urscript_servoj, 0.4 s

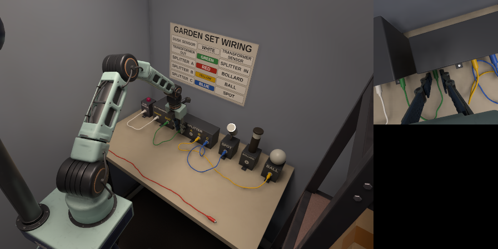R joints -13 48 -19 85 19 35 -1, 667 -16 61, 24 -5 -97, -21 -98 0, 27. Torso joints 345. Base. Camera -257 -420 857, 74 29 -60, 40 -91 6
servoj([-0.2239, 0.8440, -0.3392, 1.4906, 0.3375, 0.6105, -0.0140])
rq_move(206)
set_torso([0.345])
set_base([0.000, 0.000, 0.0000])

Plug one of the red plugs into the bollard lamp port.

servoj([-0.2840, 0.7175, -0.4323, 1.6799, 0.3332, 0.5746, 0.1137])
rq_move(196)
